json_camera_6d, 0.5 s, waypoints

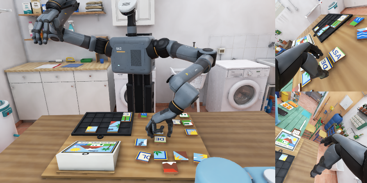R -379 -230 807, 3 94 34, -30 33 -90, 96, tips 17 -13 122, 29 106 123, 6 107 125, -18 107 121. L 100 187 799, 3 94 34, 99 1 -11, 57, tips 17 -10 124, 27 -83 124, 6 -83 125, -13 -40 67. Base. Camera 497, -3 -94 -34
{"right": {"position": [-0.379, -0.230, 0.807], "rotation": [0.955, 0.072, -0.289, -0.296, 0.332, -0.896], "gripper": 0.096, "thumb": [0.017, -0.013, 0.122], "index": [0.029, 0.106, 0.123], "middle": [0.006, 0.107, 0.125], "ring": [-0.018, 0.107, 0.121]}, "left": {"position": [0.100, 0.187, 0.799], "rotation": [0.110, -0.336, 0.936, 0.994, 0.013, -0.112], "gripper": 0.057, "thumb": [0.017, -0.010, 0.124], "index": [0.027, -0.083, 0.124], "middle": [0.006, -0.083, 0.125], "ring": [-0.013, -0.040, 0.067]}, "base": [0.000, 0.000, 0.000]}

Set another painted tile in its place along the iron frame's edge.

{"right": {"position": [-0.378, -0.230, 0.807], "rotation": [0.955, 0.072, -0.289, -0.296, 0.331, -0.896], "gripper": 0.096, "thumb": [0.017, -0.013, 0.122], "index": [0.029, 0.106, 0.124], "middle": [0.006, 0.107, 0.125], "ring": [-0.018, 0.107, 0.121]}, "left": {"position": [0.100, 0.207, 0.807], "rotation": [0.112, -0.334, 0.936, 0.993, 0.013, -0.114], "gripper": 0.052, "thumb": [0.017, -0.012, 0.124], "index": [0.027, -0.081, 0.124], "middle": [0.006, -0.081, 0.125], "ring": [-0.013, -0.040, 0.066]}, "base": [0.000, 0.000, 0.000]}
